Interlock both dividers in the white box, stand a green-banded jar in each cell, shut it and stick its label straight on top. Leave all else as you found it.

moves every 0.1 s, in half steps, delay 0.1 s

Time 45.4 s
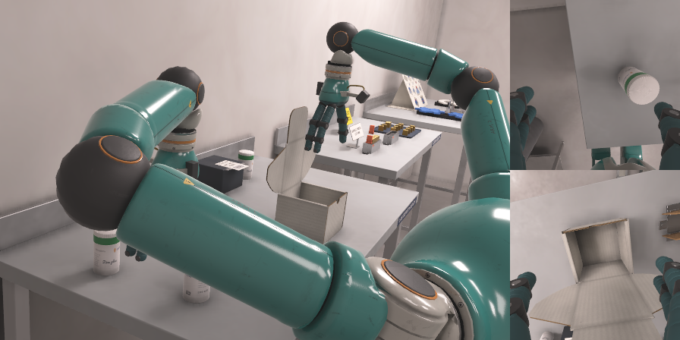C516 R549564553500600500441500419126t500425646i512574647m488574647e617524528 L473585448499600500559500581126t500575645i512426647m488426647e467541375

hold
R500494500 L500494500
R502482499e503484498 L500480500e495504504
R502464499501500502500e504466495 L502464499501500502500e492500506
R502452499e503452490 L502454499e496486505
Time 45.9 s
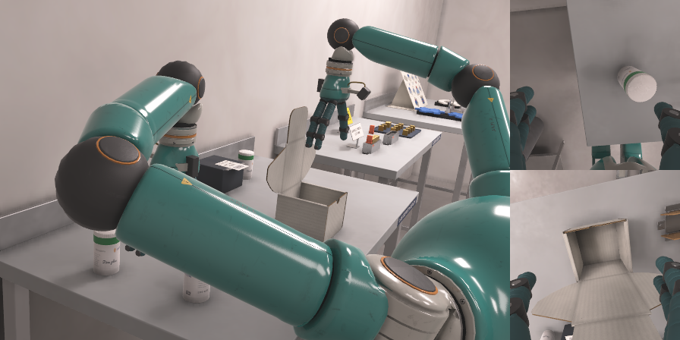C516 R549561553500600500441500419126t500425646i512574647m488574647e617523527 L473582448499600501559500581126t500575645i512426647m488426647e466541375

R503444498501500502500e499448488 L502446499501500502500e500476507
R502444499e499448486 L500444500e505470506
R502452499e499450488 L502454499e507466502
R502456499e500448487 L502456499e508462501
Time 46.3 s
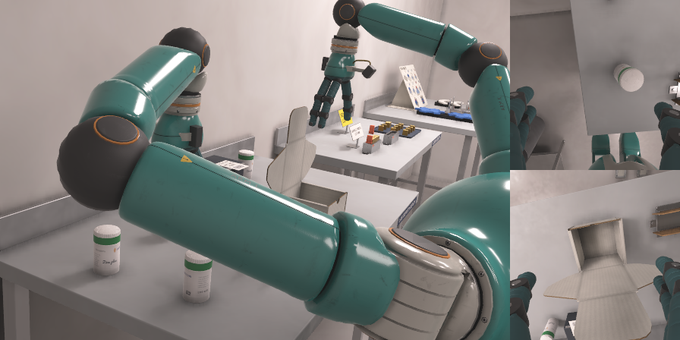C516 R549549553499600501441500419126t500425646i512574647m488574647e617511525 L474570447498600501559500581126t500575645i512426647m488426647e466536376

R502452499501500502500e501444484 L500452500501500502500e513458500
R502454499e500446483 L500456500e514460499
R500458500e495450484 L502458499e516460501
R498462501e493462490 L500462500e520462500
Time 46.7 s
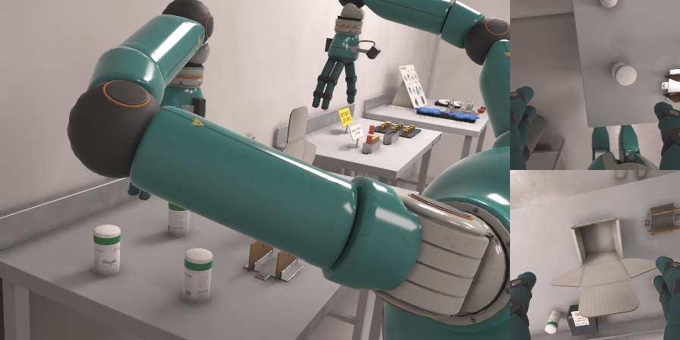C516 R550538552498600501441500419126t500425646i512574647m488574647e617500521 L474560447497600502559500581126t500575645i512426647m488426647e469528376

R496470501499500498500e492486506 L498470501499500498500e520466500
R495486504e488506514 L497486502e523474500
R495504506498500497500e488520517 L496502505498500497500e514492505
R496512505e490522513 L498510504e504506505
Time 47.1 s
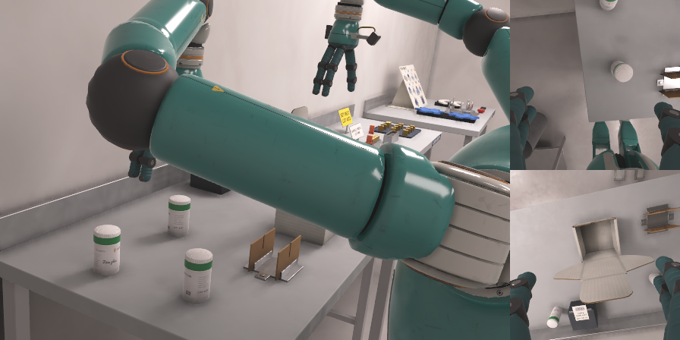C516 R549532553499600500441500419126t500425646i512574647m488574647e615495521 L474554447498600501559500581126t500575645i512426647m488426647e473520376

L498514501
hold
R503494498
E500516
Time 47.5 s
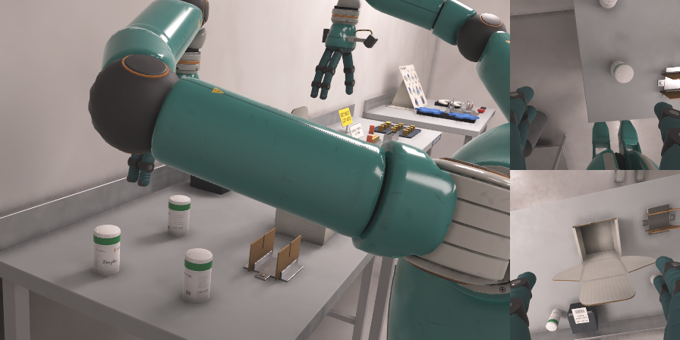C516 R549535553500600500441500419126t500425646i512574647m488574647e613498523 L473556448499600500559500581126t500575645i512426647m488426647e474521377

L500496500
hold
hold
hold
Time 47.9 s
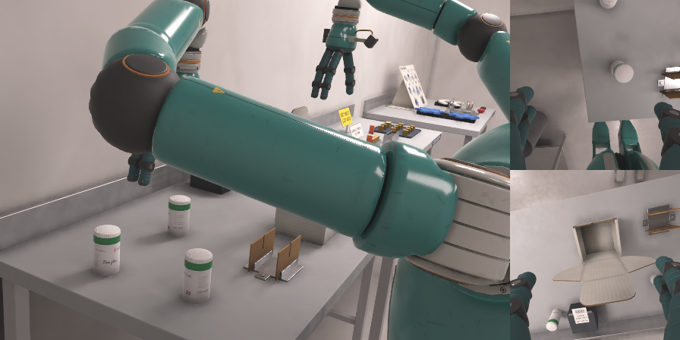C516 R549535553500600500441500419126t500425646i512574647m488574647e614498523 L473556448499600500559500581126t500575645i512426647m488426647e474521377

hold
hold
E489512
E466537
E441564
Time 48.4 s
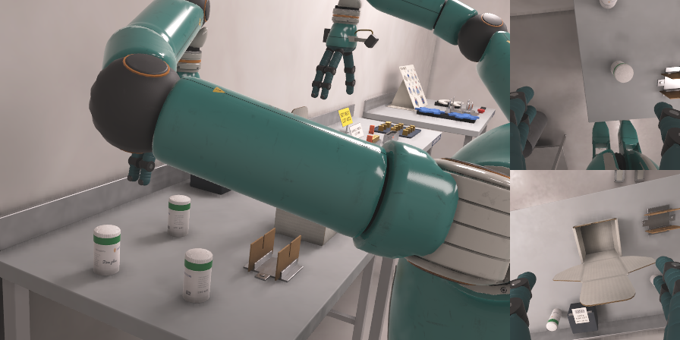C516 R549535553500600500441500419126t500425646i512574647m488574647e614498523 L473556448499600500559500581126t500575645i512426647m488426647e474521377

E427579
E433573
E456548
hold
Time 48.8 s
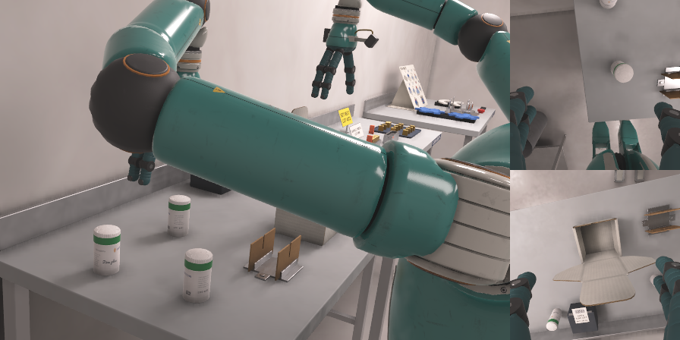C516 R549534553500600500441500419126t500425646i512574647m488574647e614498523 L473556448499600500559500581126t500575645i512426647m488426647e474521377

hold
hold
hold
hold
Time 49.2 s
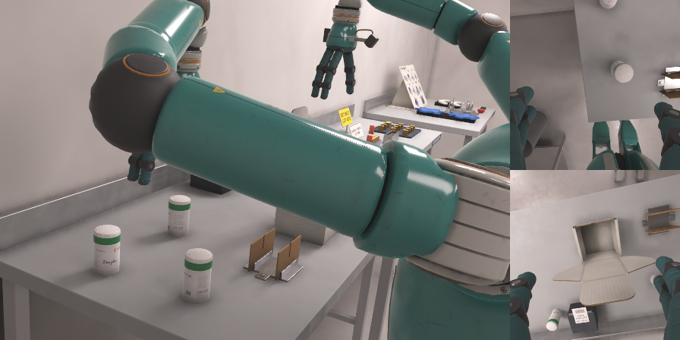C516 R549534553500600500441500419126t500425646i512574647m488574647e614498523 L473556448499600500559500581126t500575645i512426647m488426647e474521377

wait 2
B501496501
B503491503
B506485505
B508479506
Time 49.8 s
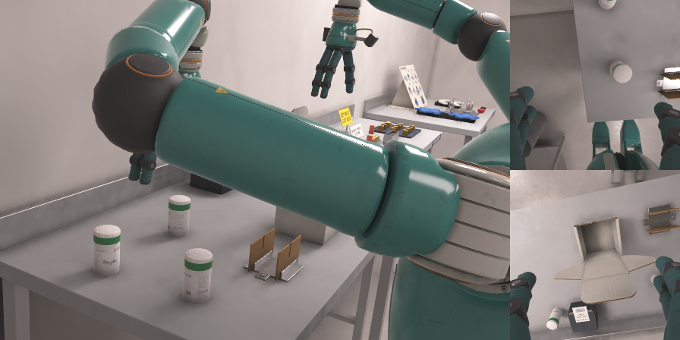C516 R549534555500600500442500419126t500425646i512574647m488574647e614498525 L474555449499600501558500581126t500575645i512426647m488426647e475521378

B510473508
B511470509
B512468510
B513466511
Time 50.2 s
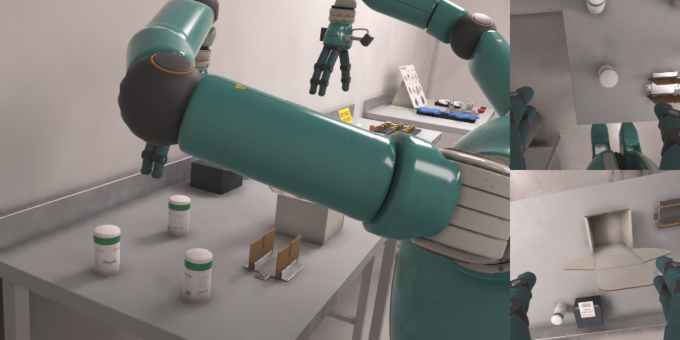C516 R548534566500600500444500417126t500425646i512574647m488574647e614498537 L476556459499600500556500583126t500575645i512426647m488426647e478521386

B513465511
B512466510
B512468510
B511471509
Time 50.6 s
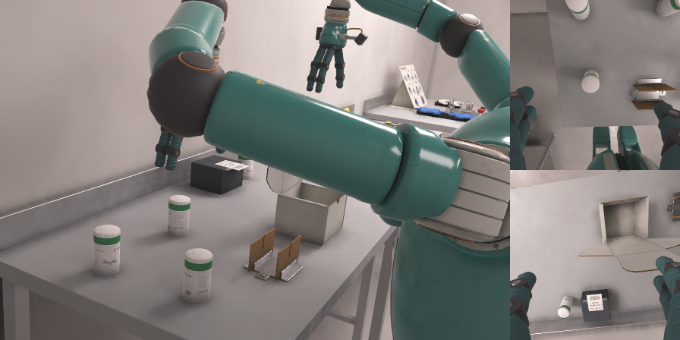C516 R548535581500600500447500415126t500425646i512574647m488574647e614498553 L479556471499600500553500585126t500575645i512426647m488426647e483521398

B510474508
B508479507
B506484505
B503490503
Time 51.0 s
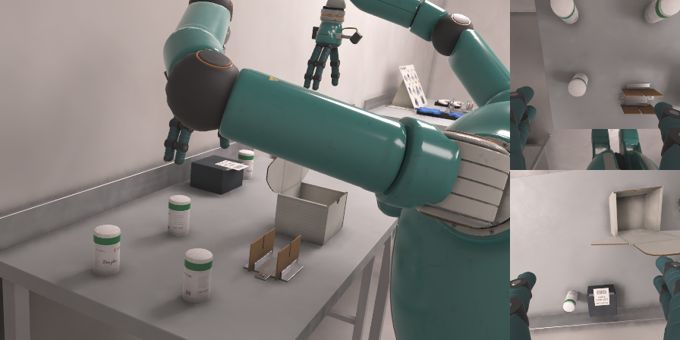C516 R546535591500600499449499414126t500425646i512574647m488574647e614498565 L480556479499600500551501586126t500575645i512426647m488426647e487521407

hold
hold
hold
hold
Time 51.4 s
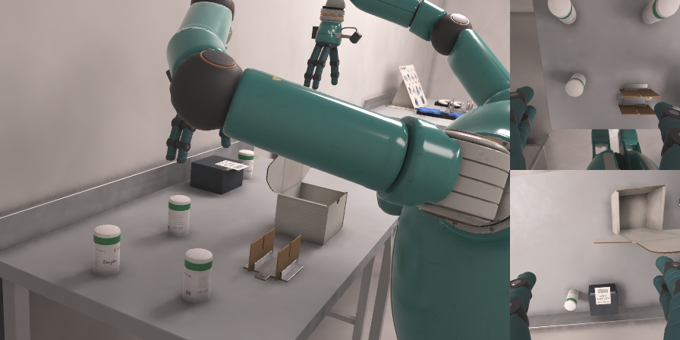C516 R546534592500600500449500414126t500425646i512574647m488574647e614498568 L481555480499600500551500586126t500575645i512426647m488426647e488521409

hold
hold
hold
hold
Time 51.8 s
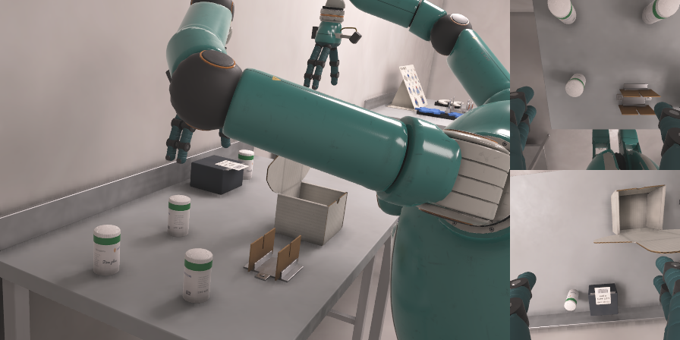C516 R546534592500600500449500414126t500425646i512574647m488574647e614498568 L481555480499600500551500586126t500575645i512426647m488426647e488521409

hold
R496500505506502502500
R491496511513504505500
R486490517521506509500
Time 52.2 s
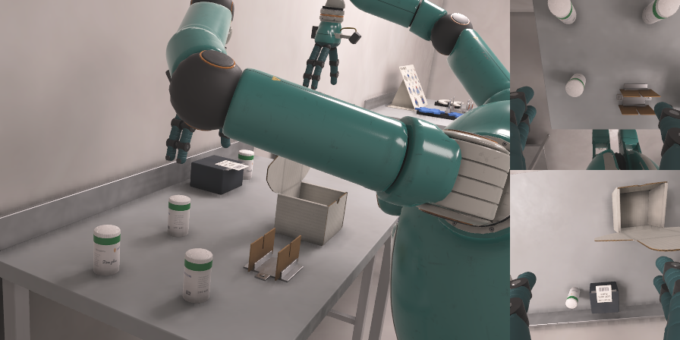C516 R546534592499600503448502414126t500425646i512574647m488574647e614498568 L481556480499600500551500586126t500575645i512426647m488426647e488521409

R480486522529510515500e519478492
R476482527535510520500e525472487 Le501496498
R471474531539510525500e532472485
R468474531542508530500e534476489
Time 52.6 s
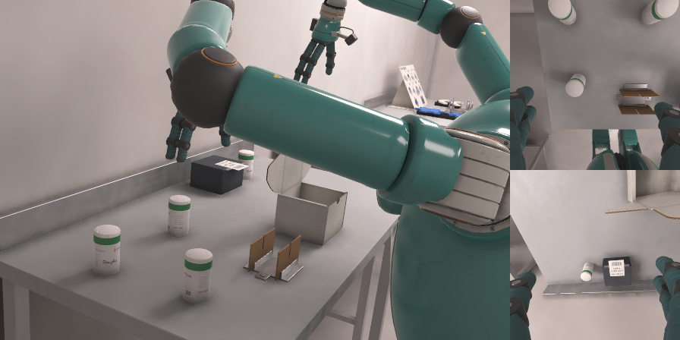C516 R541531598488596526442514420126t500425646i512574647m488574647e618494566 L481555480499600500551500586126t500575645i512426647m488426647e488520409

R465460526543502536500e547474486
R463460514540496539500e547476486
R465462503535490543500e551480487
R466462488532484543500e554480486
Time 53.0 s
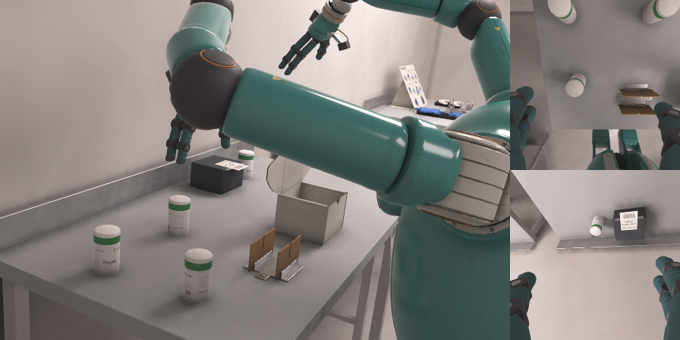C516 R532522604463576553436521426126t500425646i512574647m488574647e626488563 L481556480499600500551500586126t500575645i512426647m488426647e488521409

R472476483525480540500e553488491
R479486478518474535500e552492492
R483504469512470530500e549500495
R487510455506468528500e546502496
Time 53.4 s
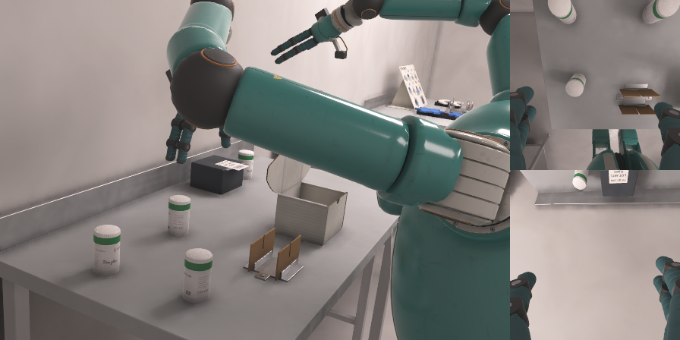C516 R526517600436552556444517419126t500425646i512574647m488574647e637485561 L481556480499600500551500586126t500575645i512426647m488426647e488520409

R493518444501466521500e542504498
R498520440498466516500e537506498
R504528460497474510500e529508502
R508532486498484506500e518510506
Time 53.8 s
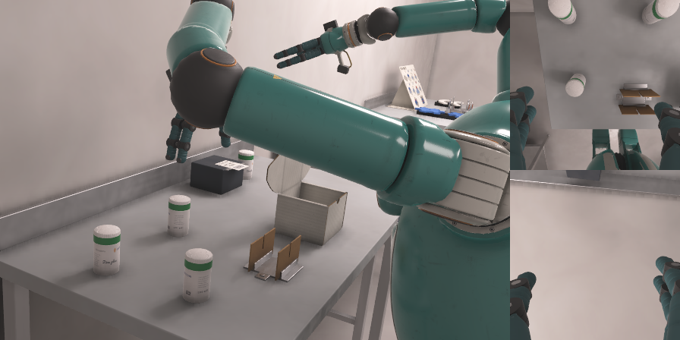C516 R525521587417541538463510408126t500425646i512574647m488574647e646486560 L481556480499600500551500586126t500575645i512426647m488426647e488520409

R507524501500490503500e513508505
R506518502500492500500e508506503
R503512502e503504502
R502502501e501500498
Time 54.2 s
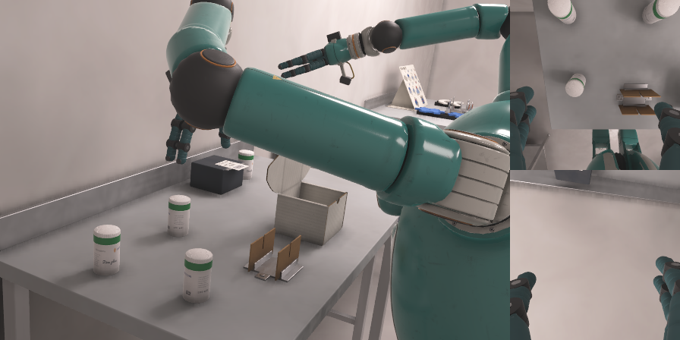C516 R526526587414540531470508405126t500425646i512574647m488574647e650488561 L481556480499600500551500586126t500575645i512426647m488426647e488521409

hold
hold
hold
hold
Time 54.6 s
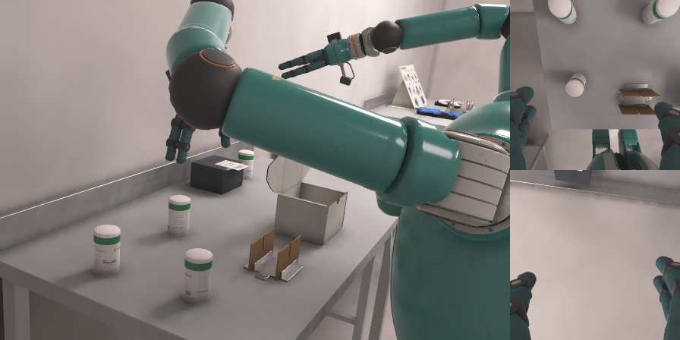C516 R526526587414540531470509405126t500425646i512574647m488574647e650488561 L481555480499600500551500586126t500575645i512426647m488426647e488521409

R500496500500500503500
R500490500501498506500
R500482500500496510500e510506503
R500472500499494514500e516506502
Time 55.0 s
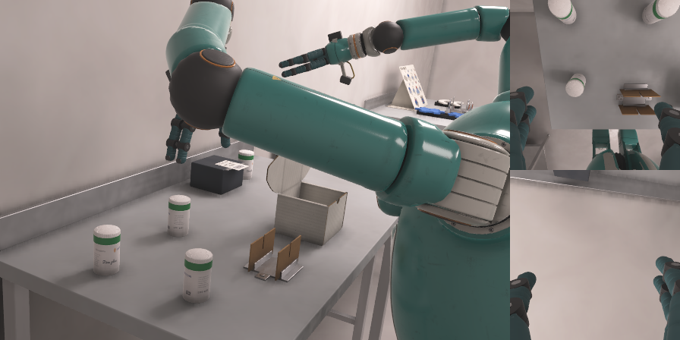C516 R526525587412537530471508405126t500425646i512574647m488574647e651489562 L481555480499600500551500586126t500575645i512426647m488426647e488521409

R501464496499490517500e521516509
R503460492500488520500e525524514
R504458488497484523500e526530518
R505456481497480526500e527536521
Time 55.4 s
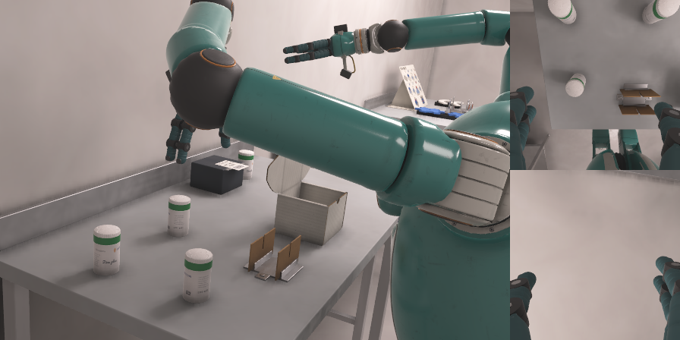C516 R526516585406524523477503403126t500425646i512574647m488574647e655492563 L481555480499600500551500586126t500575645i512426647m488426647e488521409

R507458475499478524500e524542524
R506464467497474523500e520546526
R506466457497470520500
R508480448498466516500
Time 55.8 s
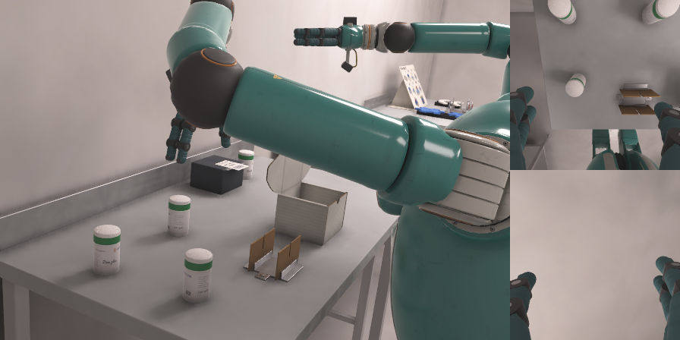C516 R528507578400507505495498400126t500425646i512574647m488574647e660500568 L481556480499600500551500586126t500575645i512426647m488426647e488520409

R507486439499462514500e503558532
R505498432500460510500e493560535
R504510427502460504500e484556533
R503518421506460499500e480552532
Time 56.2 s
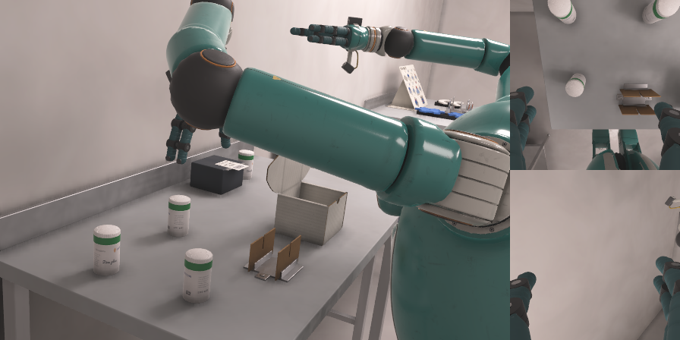C516 R529505564403498476524498403126t500425646i512574647m488574647e661512575 L481556480499600500551500586126t500575645i512426647m488426647e488521409

R500530422509462495500e468548531
R499536420513462490500e459542529
R497544426514466485500e453538527
R496544431517470485500e453530524
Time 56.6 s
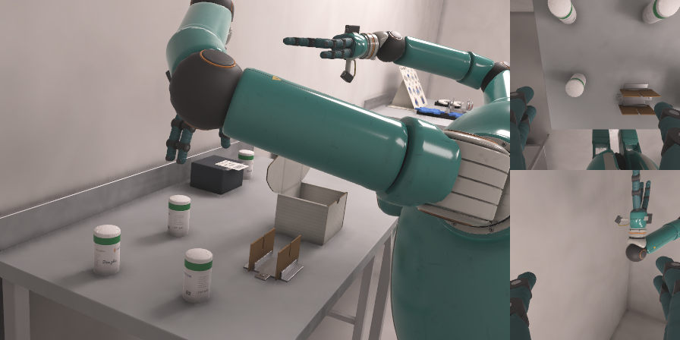C516 R530512546414506450551503414126t500425646i512574647m488574647e654523581 L481556480499600500551500586126t500575645i512426647m488426647e488521409

R494550437519474482500e448526521 Le499502502
R492550445522478482500e446518516
R491546453522484484500e450512512
R491544460521488483500e451512510
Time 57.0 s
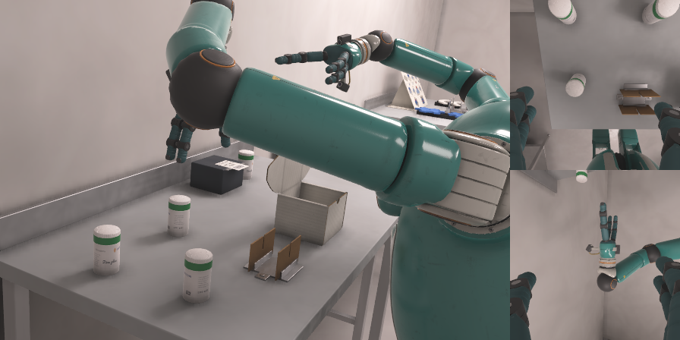C516 R529523533426525437566507425126t500425646i512574647m488574647e643528586 L481555480499600500551500586126t500575645i512426647m488426647e488521409

R487540467520492485500e451506507
R487530475519494489500e459498504
R490528480517496491500e465500503
R493520487515498494500
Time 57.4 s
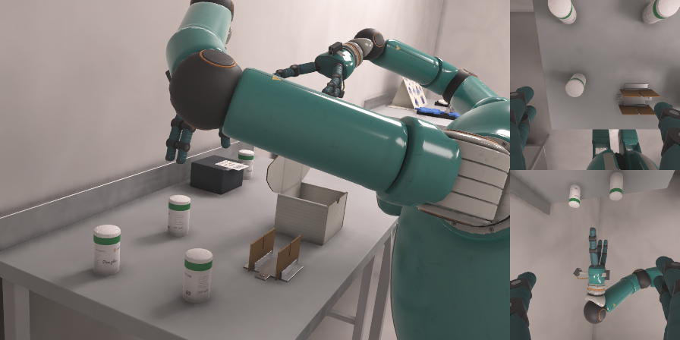C516 R526531526433541438571511431126t500425646i512574647m488574647e633530588 L481555480499600500551500586126t500575645i512426647m488426647e488521409

R495516491512498494500
R495508493
hold
R500502500501502498500
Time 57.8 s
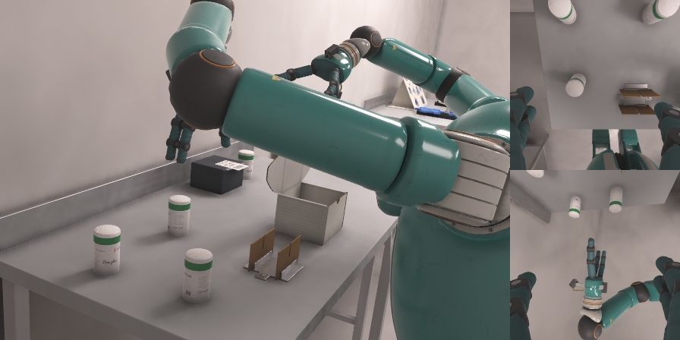C516 R525535524435547440572513432126t500425646i512574647m488574647e628529588 L481555480499600500551500586126t500575645i512426647m488426647e488521409

hold
R500498500500500500500
R500500500
R501512496505498497500t500508500i500492500m500492500 L508510503504510501500t500492500i500509500m500509500e501500493
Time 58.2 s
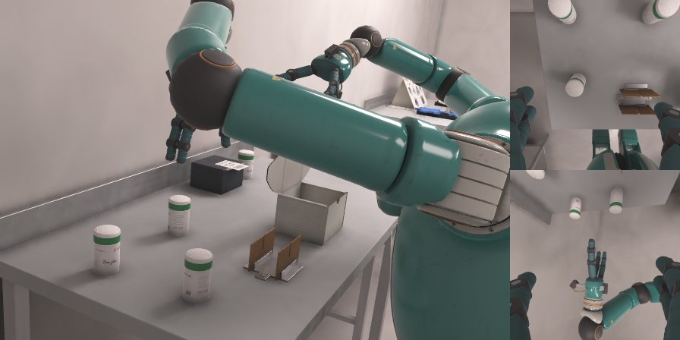C516 R525534524435548441572513432126t500425646i512574647m488574647e628529588 L481555480499600500551500586126t500575645i512426647m488426647e488521409

R503532487513496490500t500512500i500488500m500488500 L519528508510528503500t500488500i500512500m500512500e500500477
R504558475523496480500t500511500i500489500m500489500 L533546510518548504500t500489500i500511500m500511500e497516465
R506584467532494469500t500508499i500490499m500490499 L542564515523564506500t500491500i500511500m500511500e492540461
R506598459538492464500t500507500i500489500m500489500 L546570519528572507500t500493500i500511500m500511500e491556460
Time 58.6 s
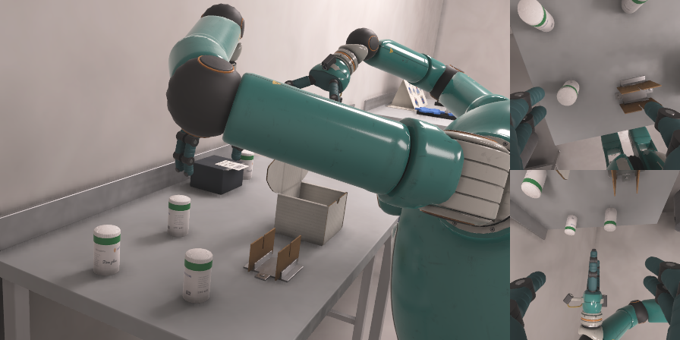C516 R526544520443562446575514436107t500437646i512561647m488561647e624528587 L486563482498599510572495569107t500563646i512439647m488439647e487522405

R506612457544492461500t500506500i500489500m500489500 L549574518528574507500t500494500i500511500m500511500e493568464
R507614455546492460500t500506500i500488500m500488500 L550572521531574506500t500494500i500511500m500511500
R509614453546490460500t500507500i500489500m500489500 L550570521531576506500t500494500i500511500m500511500
R507614455545490459500t500508500i500489500m500489500 L548574520528576507500t500493500i500511500m500511500
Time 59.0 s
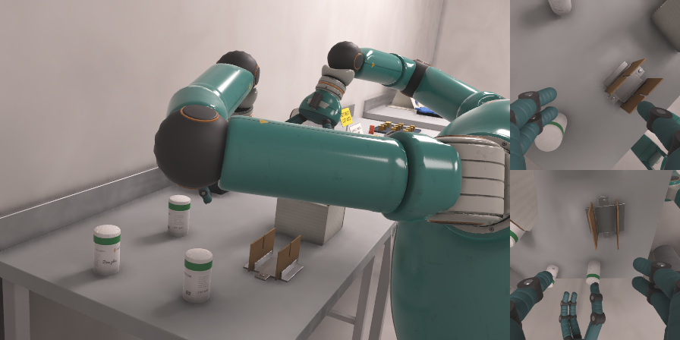C516 R528569511469589468583510445085t500445646i512547647m488547647e602526583 L497579488504595531598490517085t500555646i512452647m488452647e486536397

R506606457542492462500t500508500i500488500m500488500 L547572521529576508500t500492500i500511500m500511500
R506590464535494469500t500509500i500488500m500488500 L544564519526568505500t500491500i500512500m500512500
R505568474527494475500t500509500i500488500m500488500 L535552514522554504500t500491500i500512500m500512500
R505542484517496485500t500509500i500488500m500488500 L524532511515536504500t500491500i500512500m500512500
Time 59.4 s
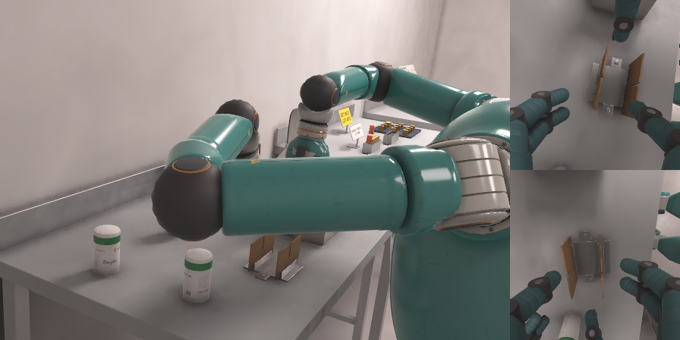C516 R530591503495600495588502452061t500455646i512534647m488534647e576529570 L507594492520588543593497463062t500545646i512466647m488466647e487550394

R503518492t500511500i500487500m500487500 L509514505t500490500i500513500m500513500
Rt500512500i500494500m500494500 Lt500489499i500506499m500506499
R500500500500500500500t500512500i500495500m500495500 L500500500500500500500t500488499i500506499m500506499
Rt500513500 Lt500487500i500503500
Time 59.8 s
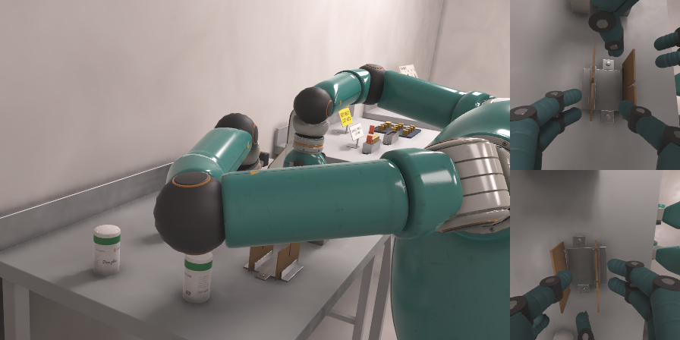C516 R531595502500600500588500453036t500468646i512522647m488522647e571530565 L509597493523587544588500453038t500533646i512478647m488478647e487554393

Rt500504499i500495499m500495499 Lt500497500i500501500m500501500
Rt500513495i500488496m500488496 Lt500493498i500508498m500508498
Rt500504499i500497499m500497499 Lt500496500i500501500m500501500
Rt500511497i500494498m500494498 Lt500491498i500505499m500504499
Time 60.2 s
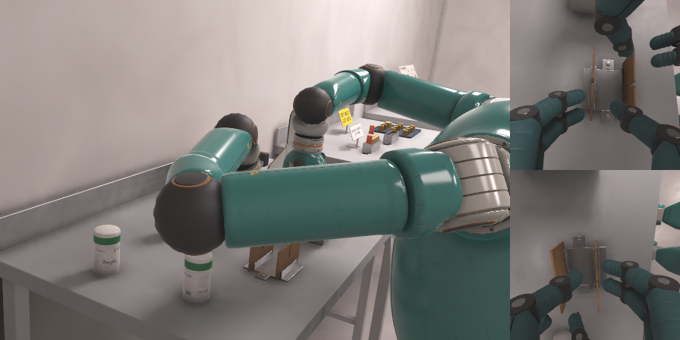C516 R531595502500600500588500453016t500481643i512514645m488514645e570530565 L509597493523587544588500453023t500523645i512483646m488483646e487554393

R500504500t500498502i500506502m500506502 L500504500t500499501i500497501m500497501
R501526498 L497526500t500496499i500503500m500503500
R504548498 L497548500t500501501i500497501m500498501
R503552500 L497550500
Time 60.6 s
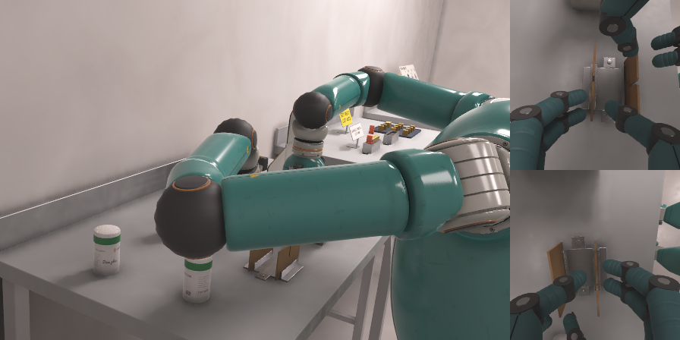C516 R531599502500600500588500453019t500481645i512517646m488517646e570532565 L509600493523587544588500453018t500519645i512484646m488484646e488555393

R500542500t500503500i500496500m500496500 L498540499t500498501i500503501m500503501
R502524501t500504500i500495500m500495500 L500522500t500496500i500505500
Rt500504500i500495500m500495500 L500508500t500495500i500506500m500505500
R500500500t500504500i500495500m500495500 Lt500495500i500506500m500506500
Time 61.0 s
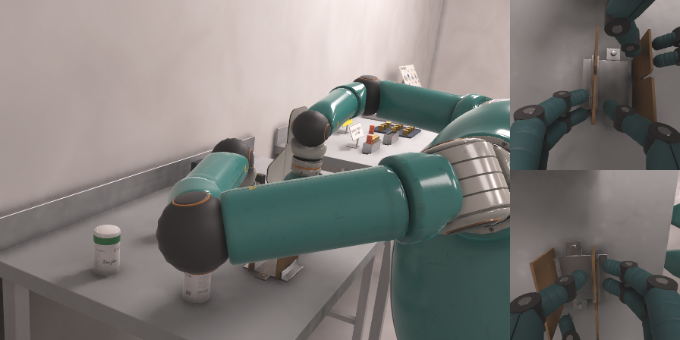C516 R531606502500600500588500453014t500484645i512515647m488515647e570537565 L509607493523587544588500453014t500516645i512486647m488485647e488560393

Rt500504500i500495500m500495500 Lt500496500i500505500m500506500
Rt500504500i500495500m500495500 Lt500495500i500506500m500506500
Rt500504500i500495500m500495500 Lt500495500i500506499m500506499
Rt500504501i500495500m500495500 Lt500496500
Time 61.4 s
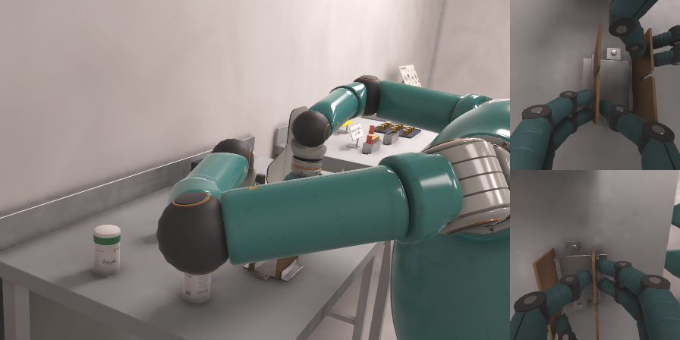C516 R531606502500600500588500453004t500488645i512510647m488510647e570537565 L509608493523587544588500453002t500511645i512492647m488492647e489560393

Rt500504501i500495500m500495500 Lt500495498i500504498m500505498
Rt500505498i500496498m500496498 Lt500483491i500513494m500514493
Rt500516490i500487493m500487493 Lt500473483i500521488m500522488
Rt500526482i500479487m500479487 Lt500472481i500523487m500524486
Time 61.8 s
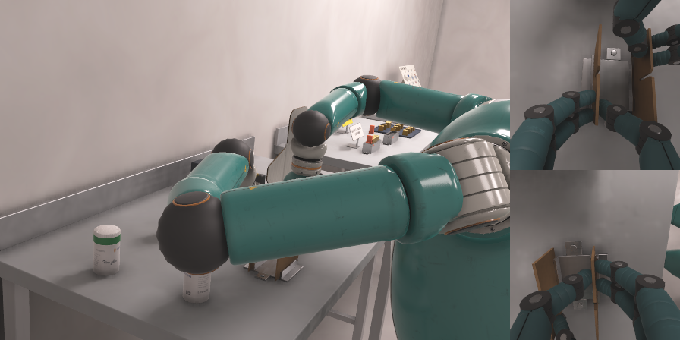C516 R531606502500600500588500453000t500490646i512507647m488507647e570537565 L509608493523587544588500453000t500509645i512494646m488493646e489560393

Rt500528481i500477487m500477487 Lt500472482i500524487m500524487
Rt500528482
R500496500 L501496498
R500480500 L501482498
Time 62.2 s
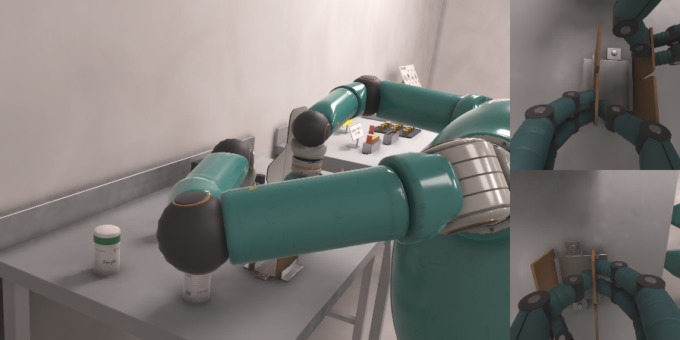C516 R532606502500600500588500453000t500492644i512506646m488506646e570537565 L509608493523587544588500453000t500508644i512494646m488494646e489560393

R500460500500502500500 L500464500
R510438497497506498500 L502442501e493464502
R522424492491512495500 L502426501
R545420482482522491500 L500414500
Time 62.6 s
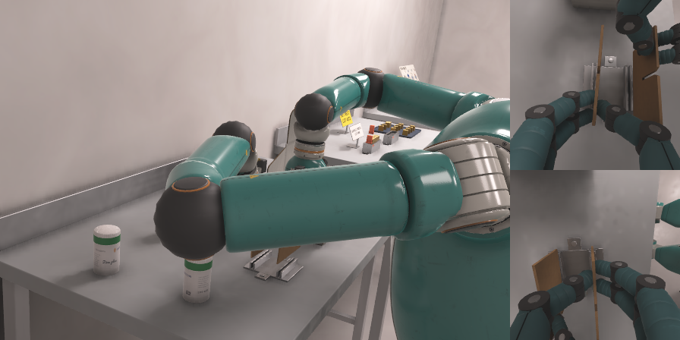C516 R533596501501600498587498450000t500492644i512506646m488506646e571533565 L509598493523587544588500453000t500508644i512494646m488494646e488556393

R565422475474530485500 L494412501502498497500
R574420474471534482500e548470533 L472432501517496485500
R573420471469536481500 L444460500532494472500
R567420469468540480500 L423488498544490463500
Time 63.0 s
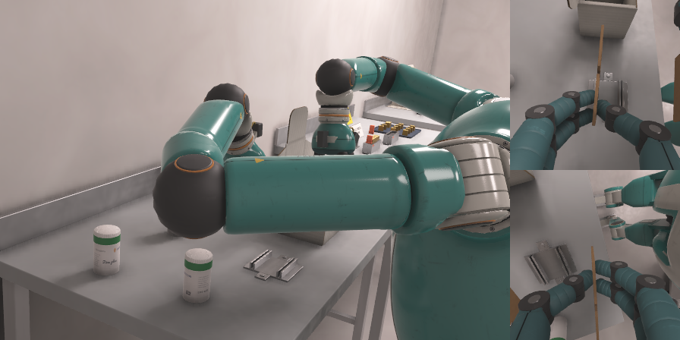C516 R547578496508597478572479434000t500492644i512506646m488506646e579526571 L505581493528581552589497455000t500508644i512494646m488494646e487549391

R557420473466542478500 L420506498550488458500
R524422483460548476500 L446506504555486456500
R485428490456552475500 L481496511555486456500
R454434497454554474500 L528480517555486456500
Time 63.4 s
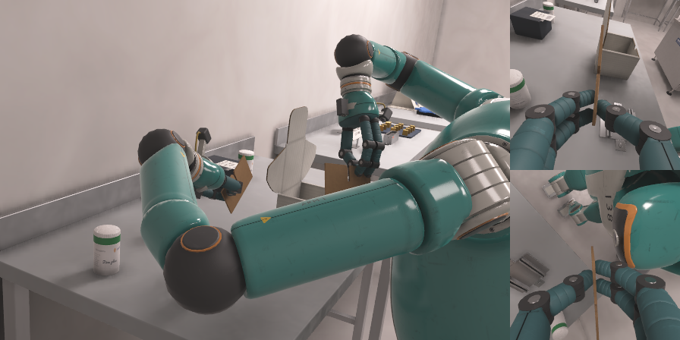C516 R555560490511586449542450424000t500492644i512506646m488506646e592522578 L492580494543544579590485459000t500508644i512494646m488494646e493565380

R436438501455554473500 L565468521553486455500
R432442503457552474500 L587460522553488455500e568610495
R433444501456554475500 L593456524555488456500
R433444501456554475500 L593454524553488458500
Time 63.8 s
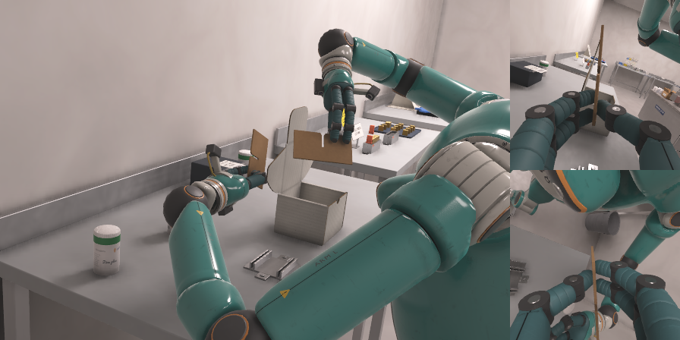C516 R542546489499563422500422437000t500492644i512506646m488506646e597526582 L506572499541494591587472459000t500508644i512494646m488494646e505588377

R433442501456554475500 L585448521550488458500
R434442499457554477500 L558440510545490462500
R437444499457554477500 L530432501537492468500
R446452498462546480500 L508432493528494477500
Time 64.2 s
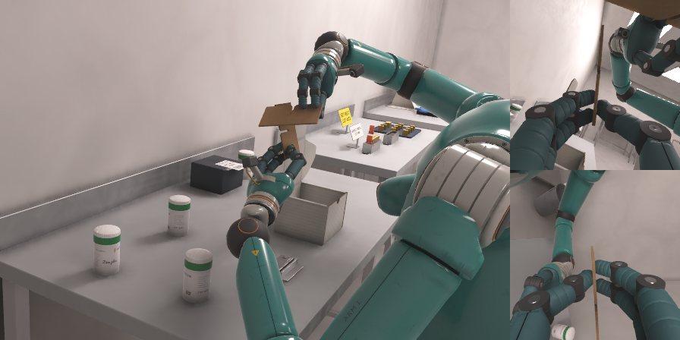C516 R526533489473537411465410473000t500492644i512506646m488506646e601528583 L521558502525452584581462454000t500508644i512494646m488494646e528612386

R456462498470536484500e511476499 L496440489521496483500
R476478499483520492500 L490446490517498488500
R493492499 L490452490514498488500
R499502502500502500500 L495472493509498492500
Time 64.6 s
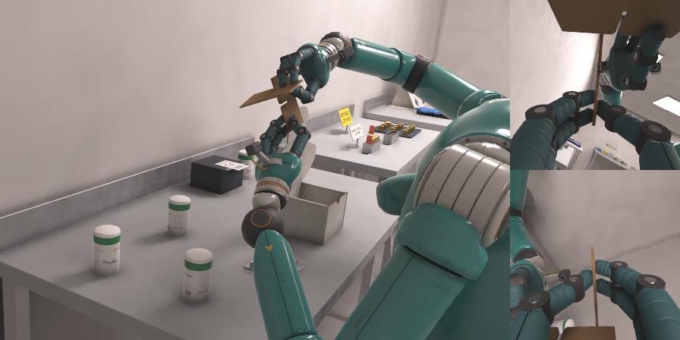C516 R518526489457525413453412498000t500492644i512506646m488506646e603524583 L520545500516437576577460451000t500508644i512494646m488494646e536618394

R500502500 L498490499
R501500498500500500500
hold
L500498500
L498484493499494494500
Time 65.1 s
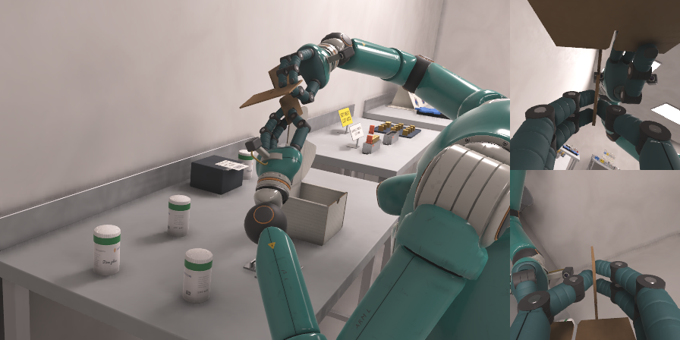C516 R518526489457524413453412499000t500492644i512506646m488506646e603523583 L520542500514435574577459450000t500508644i512494646m488494646e537618396

L497470485500490490500
L496476479501490493500
Re503490500 L492490478501494496500
L490500477
